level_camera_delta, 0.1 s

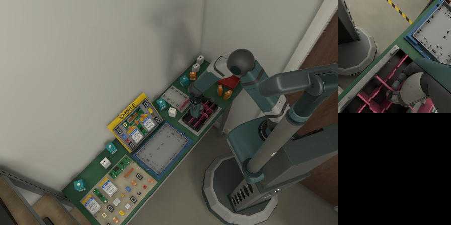R 132 1265 711, 43 79 43, -49 61 -63, 0, tips 16 42 123, 19 53 109, 7 44 75. Base. Camera 2134, -4 87 49, 100 5 0

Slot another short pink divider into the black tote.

R501502500501500501500t501507498i500498499m500499500 B500500500
